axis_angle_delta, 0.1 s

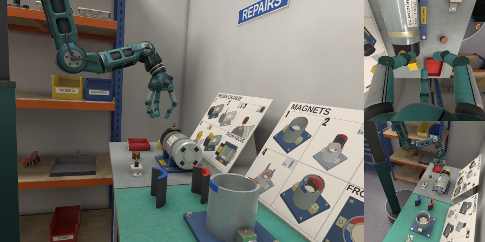R 392 -228 173, 0 0 -100, -29 96 0, 43, tips 0 -30 152, 26 15 152, -26 15 153. Base. Camera -402 -761 296, 87 47 -15, 49 -87 7

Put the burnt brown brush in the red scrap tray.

position: 3.8 -2.9 -0.3; rotation: -0.79 -0.61 0.07 0.2; gripper: 4.3; thumb: 0.0 -0.1 -0.1; index: 0.0 0.0 0.0; middle: 0.0 0.0 0.0
base: 0.0 0.0 0.0
